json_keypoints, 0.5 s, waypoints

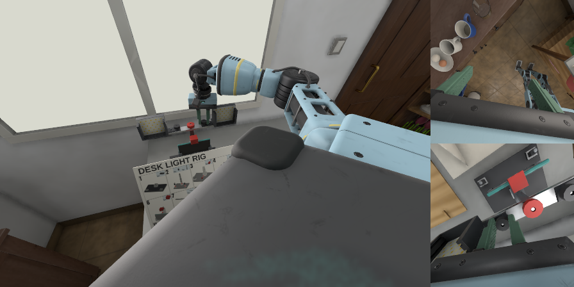R 487 -454 1048, 1 1 -100, 72 69 1, 24. L 347 479 1215, 0 0 -100, 0 -100 0, 110. Base. Head -49 43. Camera 76 -62 1441, 48 -55 -68, -75 -66 0
{"right": {"points": [486.5, -454.2, 1168.4, 471.2, -468.8, 1048.2, 503.4, -438.2, 1048.6]}, "left": {"points": [346.6, 478.5, 1334.7, 346.9, 413.7, 1214.6, 346.7, 543.7, 1214.9]}, "base": [0.0, 0.0, 0.000], "head": [-0.851, 0.751]}

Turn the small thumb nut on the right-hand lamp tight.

{"right": {"points": [486.5, -453.8, 1167.5, 470.8, -460.3, 1047.3, 504.0, -446.8, 1047.6]}, "left": {"points": [346.9, 478.3, 1335.0, 347.1, 413.5, 1214.9, 346.9, 543.5, 1215.2]}, "head": [-0.849, 0.751]}
